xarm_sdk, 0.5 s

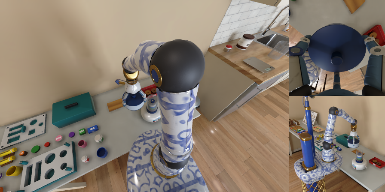R 425 75 269, 1 1 -100, 45 -89 -1, 130, tips 0 -74 147, 64 36 147, -62 36 147. Base. Head -17 53. Camera 11 130 829, 58 -17 -80, -29 -96 0
arm.set_servo_cartesian([425.5, 75.0, 269.3, -179.5, -0.8, 26.8])
arm.set_gripper_position(779)
arm.move_thumb(0.0, -74.1, 147.2)
arm.move_index(63.7, 36.1, 147.1)
arm.move_middle(-62.5, 35.9, 146.9)
base.move(0.0, 0.0, 0.0)
head.move(-16.7, 52.7)

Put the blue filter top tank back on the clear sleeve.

arm.set_servo_cartesian([423.5, -37.6, 290.0, -179.8, -0.4, 26.8])
arm.set_gripper_position(689)
arm.move_thumb(0.0, -57.7, 149.9)
arm.move_index(41.7, 22.1, 150.1)
arm.move_middle(-40.4, 23.7, 149.6)
base.move(-0.1, 0.1, 0.0)
